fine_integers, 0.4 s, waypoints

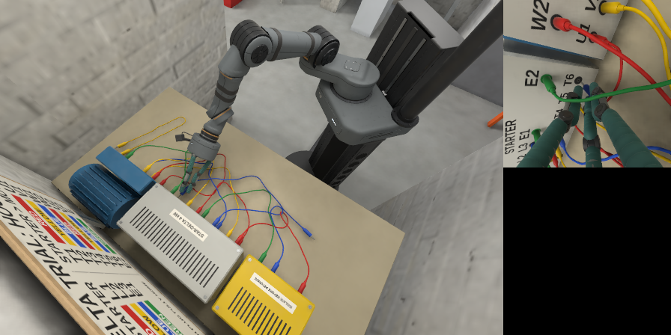R 725 176 63, 60 56 -58, 38 -83 -41, 16. Base. Camera 586 518 831, -13 -43 -90, -97 25 3
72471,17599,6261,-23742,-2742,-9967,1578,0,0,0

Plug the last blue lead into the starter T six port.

73007,18081,6461,-23740,-2735,-9965,0,-7,-2,1
